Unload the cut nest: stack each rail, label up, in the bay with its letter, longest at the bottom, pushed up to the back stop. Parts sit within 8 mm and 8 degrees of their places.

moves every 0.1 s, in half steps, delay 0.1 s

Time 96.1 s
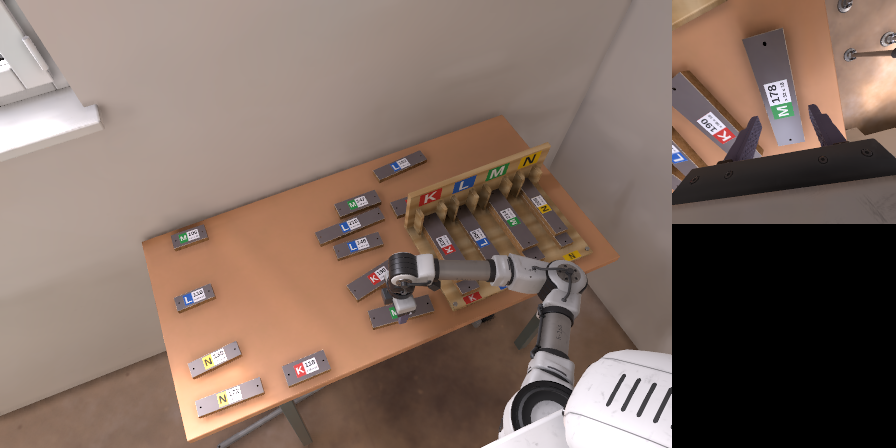C558 R531822383501600500525500403067e620768372

R500544504
R500538502
R500528500500498502460
R500518500500500502460
R500508500500500500460
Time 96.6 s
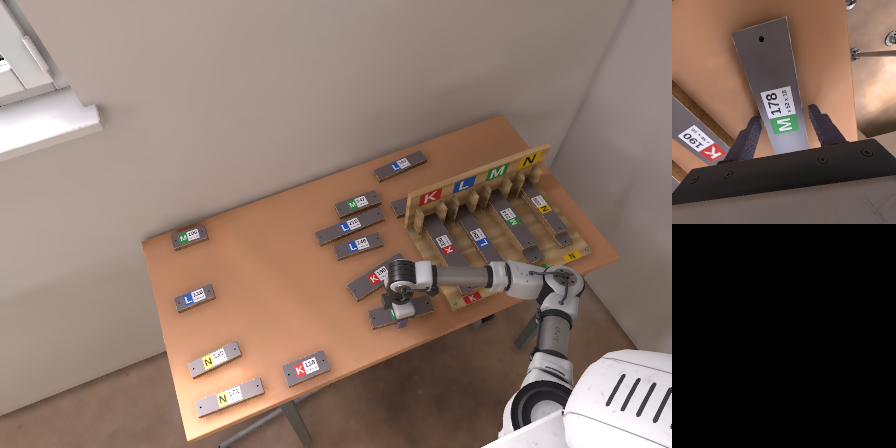C558 R531831383500600500525500403067e621771372

hold
R500500500500500500460
R500500500500500500490
R500500500500500500490
R500500500500500500490
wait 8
R500484500
R500464500
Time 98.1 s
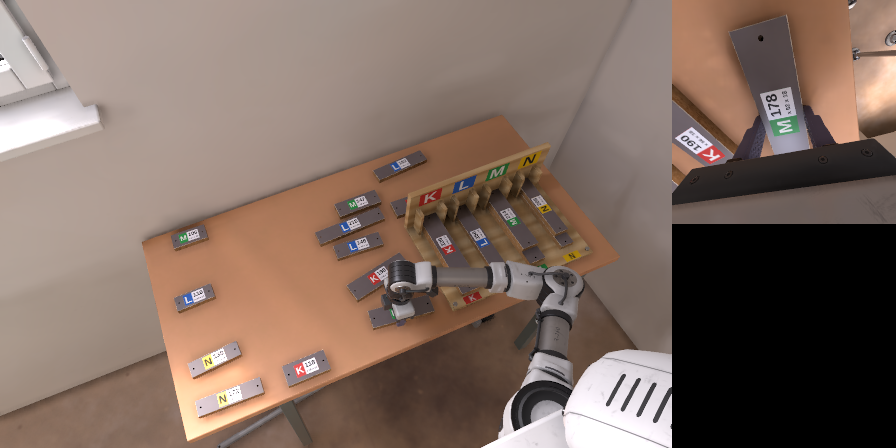C558 R531831383500600500525500403052e621771372

R508448506500496500500
R520444512500490500500
R536452523500480500500
R552462533500474500500
R561468539500468500500
